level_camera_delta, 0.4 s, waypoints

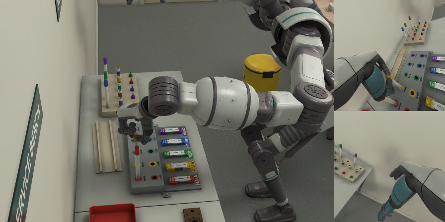R -81 731 1902, 0 100 0, -99 0 -11, 119, tips 21 -14 152, 30 130 154, 6 130 155. L -90 876 1121, -3 100 3, 82 4 -57, 2, tips 25 -40 133, 28 -70 135, 9 -55 81. Camera 1014, 1 57 82, 100 -1 0

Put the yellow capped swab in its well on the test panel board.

R500500500t500500500 L500505500500500500498t500496499i501504498m500500500
